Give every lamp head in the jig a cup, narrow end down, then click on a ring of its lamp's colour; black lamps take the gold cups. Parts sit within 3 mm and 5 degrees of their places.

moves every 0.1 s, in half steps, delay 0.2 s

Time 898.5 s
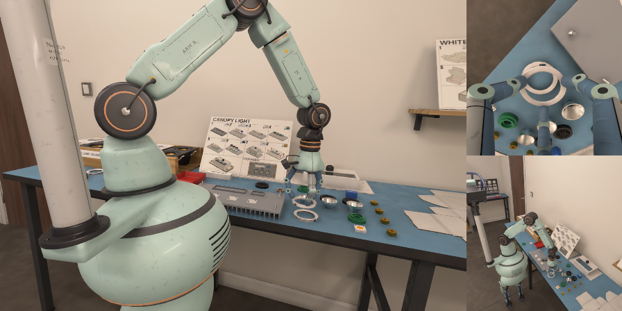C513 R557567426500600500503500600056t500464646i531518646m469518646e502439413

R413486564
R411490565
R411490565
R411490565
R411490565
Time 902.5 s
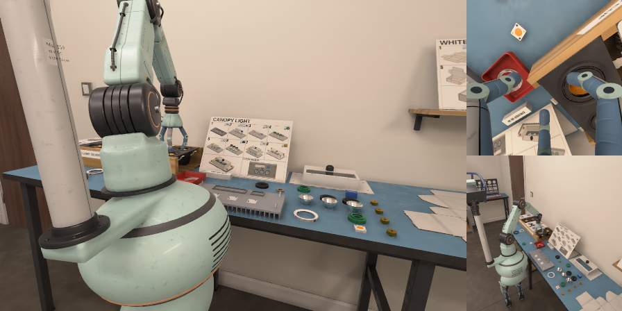C513 R439550513500600500496500600075t500454647i539522647m461523647e430433446

R578520447498490499500
R565534456498490499500
R540552473500490500500
R521566485500492500500
R508558495499494497500
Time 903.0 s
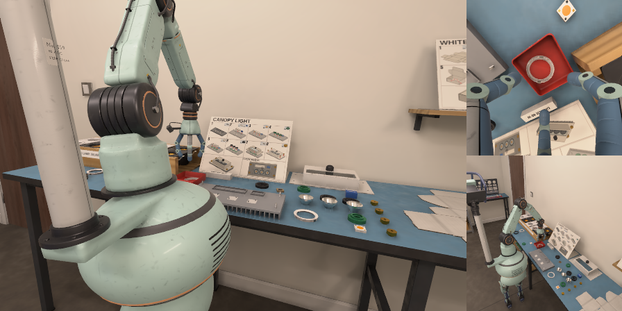C513 R459556499499600500486500599075t500454647i539523647m461523647e439429442

R503538499499496497500
R500518500
hold
hold
hold
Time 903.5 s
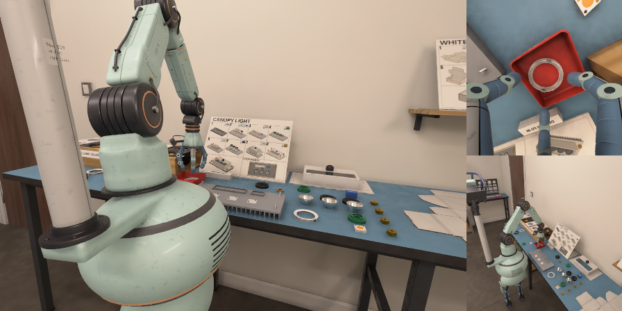C513 R461567498500600500482500598075t500454647i540523647m461523647e442435449

R499508502
R499520502
R499534502
R496544502
R498542503502500501500
R499536502
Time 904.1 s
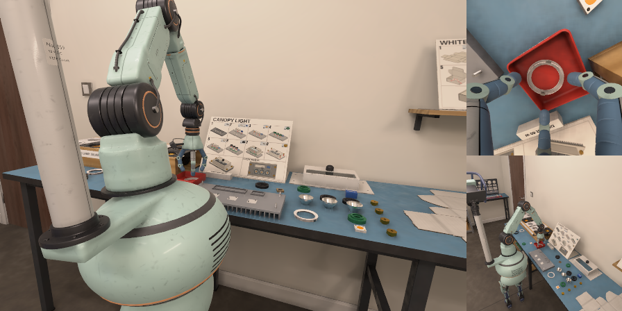C513 R461572498500600500482500598075t500454647i540523647m461523647e442437452

R500526500
R500516500
hold
Rm498500500
hold
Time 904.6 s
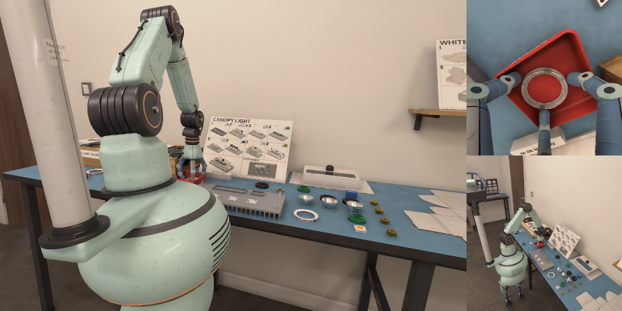C513 R460580498500600501482499598074t500454647i539523647m461523647e443442457

R500502500t500505500i496497500m504497500
hold
Rt500505500i496497500m504497500
Rt500502499m503498499
Rt500505499i493496499m507496499
Rt500507499i491495498m509494498
Rt500507499
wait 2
R500490500
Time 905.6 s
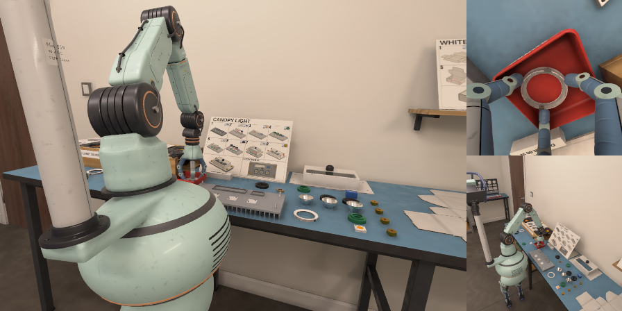C513 R460580498500600500482500598068t500458647i536521647m464521647e443442457

R500478500
R500460500499498497500
R500444500499494494500
R498440499498490487500
R498444499498484477500
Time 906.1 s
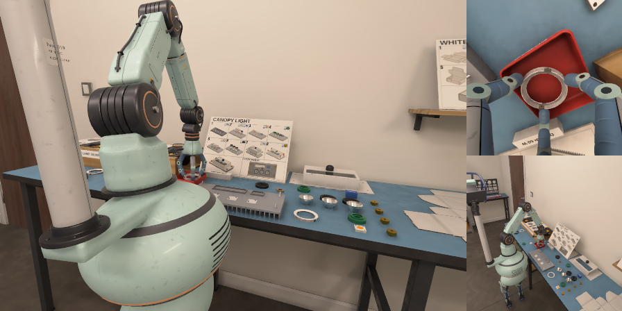C513 R460574498501600500481500598068t500458647i536521646m464521647e442439454

R498448499498480473500
R497448501497478470500
R497450501497478470500
R496452500496476469500
R491458499496476469500
